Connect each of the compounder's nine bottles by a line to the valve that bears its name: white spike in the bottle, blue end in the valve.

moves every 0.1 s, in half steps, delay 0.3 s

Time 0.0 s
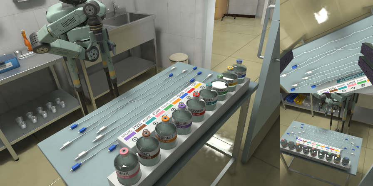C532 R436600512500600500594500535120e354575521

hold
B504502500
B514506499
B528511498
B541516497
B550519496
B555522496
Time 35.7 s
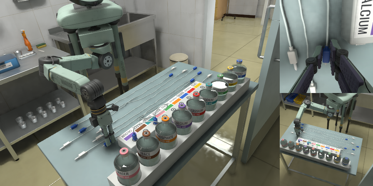C532 R447656412514599491566484426014e373597482

R494458482501496462500
R499458486501498462500
R504458489502500460500
R510460493502502460500
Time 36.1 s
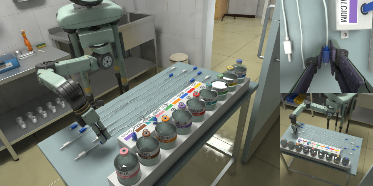C532 R444648408539592494563469428014e367603484

R515462496502502460500
R522462499502506460500
R526462505503506462500
R531464511506508462500
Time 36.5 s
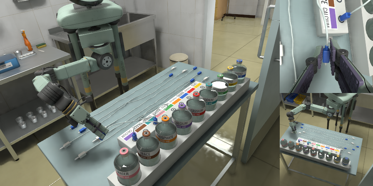C532 R445638406566575495550452428014e363615486

R538466516509510463500
R541472521509512465500e485546519
R547474525510514464500e484548522
R550478529512514466500e486548524
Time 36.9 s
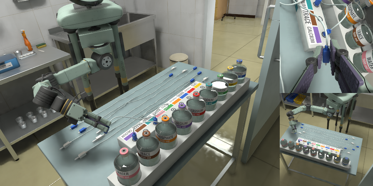C532 R450631407582557494534444425014e361622488

R551480534514516466500e485548527
R554484537516518468500e487542525
R554490537518520471500
R555496541520520474500
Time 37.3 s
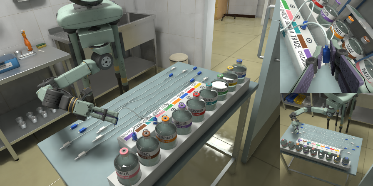C532 R460625412593536489511444418014e358632492

R550500542522520476500
R546504540522520476500
R541508537523520477500
R536514533525522480500
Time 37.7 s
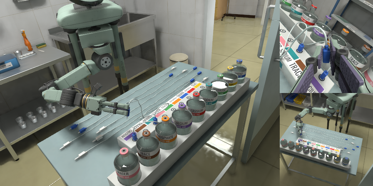C532 R472623420596517478488455411014e355638497

R528520529525522483500
R517526519526524485500
R509534508527526486500
R501540489523528490500
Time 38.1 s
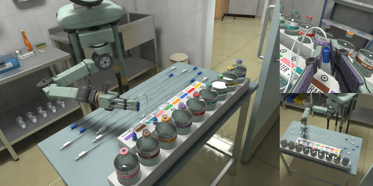C532 R481625429593506464466477409014e350627502

R495546471520530493500e536416472
R501544459512530496500
R507538454506528501500
R515528461501522504500
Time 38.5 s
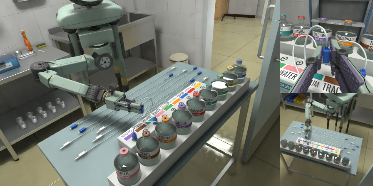C532 R483631430586506450450496414014e352606500

R515518471498516504500
R511508484498510501500
hold
hold
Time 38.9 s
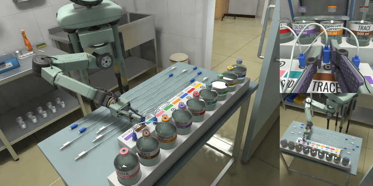C532 R485640421575508435434501425014e362596491

hold
R500502500
R501506502498500501500
R503510500500500503500
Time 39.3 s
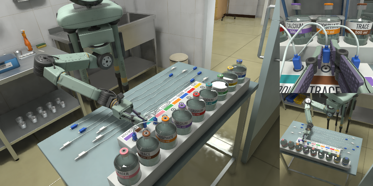C532 R486641419572508431431500428014e366595488

R503512500
R500512500
R500512500
R500510500
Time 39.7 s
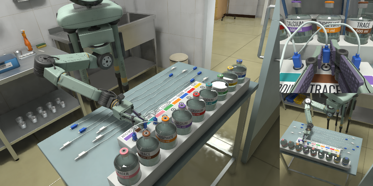C532 R486642420572509431431499428014e366595488

R500512500
R500514500
R500518500
R498520501
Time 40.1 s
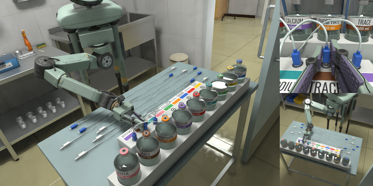C532 R486644420572508431431499428014e366597487

R498520501
R498524501
R498526501
R498530501
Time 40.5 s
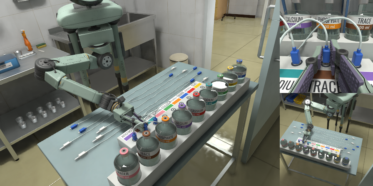C532 R486645419572507431431499428014e366600487

R498528501
R498530501
R500504497500500500500
hold
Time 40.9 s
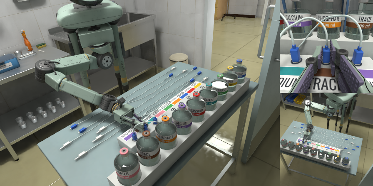C532 R486646419572505431431498428014e365602486

hold
hold
hold
hold
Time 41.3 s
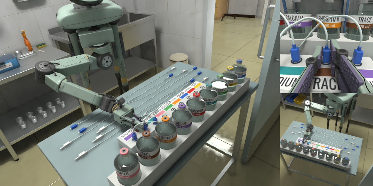C532 R486646420572504431431498428014e365604486

R500500497
R500496497
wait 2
R500500500500500500500
hold
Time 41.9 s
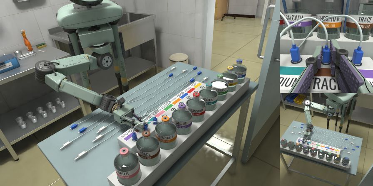C532 R486646419572505431431498427014e365603486

hold
hold
R500500500500500500512
hold
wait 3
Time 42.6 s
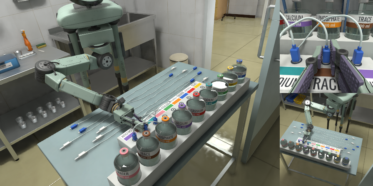C532 R486646419572505431431498427017e365603486

R492498506
R484496515
R480484520503504498500
R481468522510510493500
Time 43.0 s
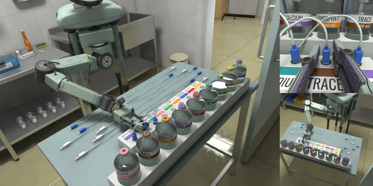C532 R486646419572505431431498427026e365603486

R491450527516514485500
R500440533521516481500
R511436534526516478500e500476510
R520440535527514476500e497506502
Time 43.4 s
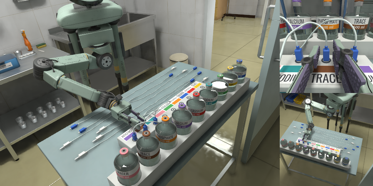C532 R482642424569506428428504431026e362596491

R526450533527512476500e505502494
R534454537529510478500e519490485
R539458541530508480500e523498477
R541466544533508480500e528496474
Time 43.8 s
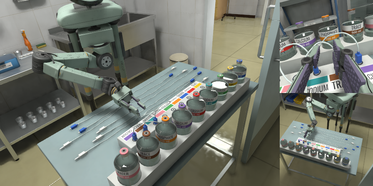C532 R484630430563509423424525441026e362593493

R541476547534508482500e534502469
R545482551535506486500e538508463
R548488559537504489500
R547496565537504492500
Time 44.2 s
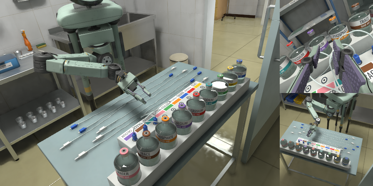C532 R492621439560517422426549454026e367591489

R547504570538504493500e559488465
R546510576539502495500e564516456
R543518578537502499500e571512458
R542522584538504503500
